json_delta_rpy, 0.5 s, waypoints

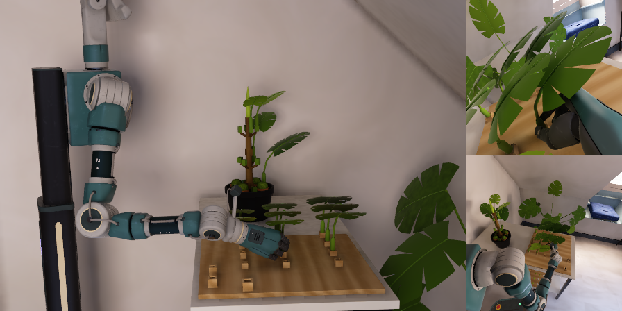R 467 -409 52, 70 51 -50, 57 -82 -4, 0, tips 15 36 124, 16 59 125, 7 43 71, -10 40 63, -21 39 57. Base. Camera -196 -1810 594, 35 92 -19, 93 -36 -2

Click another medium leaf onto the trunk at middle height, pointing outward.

{"arm": {"position": {"x": -0.7, "y": -1.6, "z": 11.1}, "rotation": {"roll": 4.0, "pitch": -1.3, "yaw": -0.1}, "thumb": {"thumb_x": 2.0, "thumb_y": 17.8, "thumb_z": -5.9}, "index": {"index_x": 2.8, "index_y": -16.5, "index_z": -6.3}, "middle": {"middle_x": 0.0, "middle_y": 0.1, "middle_z": -4.7}, "ring": {"ring_x": 0.1, "ring_y": -0.1, "ring_z": -4.7}, "little": {"little_x": 0.4, "little_y": 0.1, "little_z": -4.2}}, "base": {"forward": 0.0, "left": 0.1, "turn_left": 0.0}}
